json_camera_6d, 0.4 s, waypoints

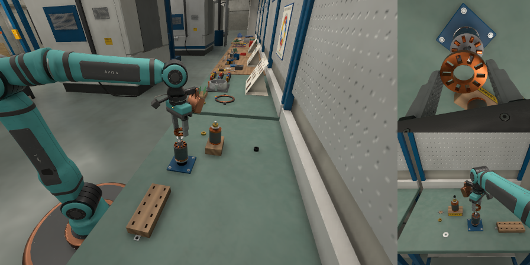R -73 -10 729, 4 85 52, -63 -39 67, 58. Camera 555, -3 -85 -52
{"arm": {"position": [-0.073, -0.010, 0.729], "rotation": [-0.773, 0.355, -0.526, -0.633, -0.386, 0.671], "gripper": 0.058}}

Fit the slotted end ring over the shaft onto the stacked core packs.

{"arm": {"position": [-0.081, 0.031, 0.755], "rotation": [-0.776, 0.348, -0.526, -0.631, -0.388, 0.672], "gripper": 0.050}}
